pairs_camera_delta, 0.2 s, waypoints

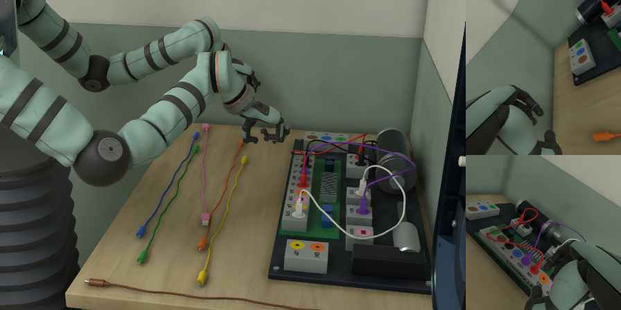R 65 -22 1325, 0 78 63, 100 0 0, 15, tips 14 20 91, 14 59 91, 5 36 62. L 22 -144 1639, 2 85 52, -91 23 -35, 16, tips 14 -20 91, 14 -59 92, 6 -37 63. Base. Camera 1484, 1 -92 -40

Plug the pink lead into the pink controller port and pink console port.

R: position x=-36 y=+25 z=-14 rotation rx=-9.1 ry=-0.8 rz=+0.2 thumb thumb_x=+0 thumb_y=+0 thumb_z=+0 index index_x=+0 index_y=+0 index_z=+0 middle middle_x=+0 middle_y=+0 middle_z=+0 | L: position x=-25 y=+3 z=+28 rotation rx=+3.7 ry=+3.6 rz=+3.3 thumb thumb_x=+0 thumb_y=+0 thumb_z=+0 index index_x=+0 index_y=+0 index_z=+0 middle middle_x=+0 middle_y=+0 middle_z=+0 | base forward=+0 left=+0 turn_left=+0.0
